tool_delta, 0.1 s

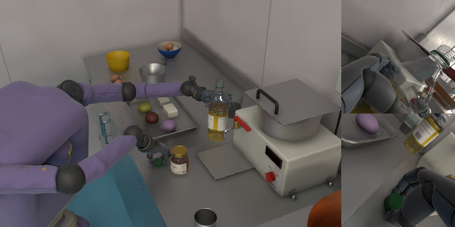R -80 962 1133, 0 100 1, 88 -1 47, 28, tips 15 15 105, 26 58 106, 7 58 106. L 172 811 1301, 13 1 -99, -99 0 -13, 78, tips 18 12 103, 26 -81 107, 7 -81 107. Camera 978, -2 55 84, 100 4 0

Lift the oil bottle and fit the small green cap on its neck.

R500500497500500500485t505532490i500478490m500488495 L502500500500500500485t497482503i500519499m500508500
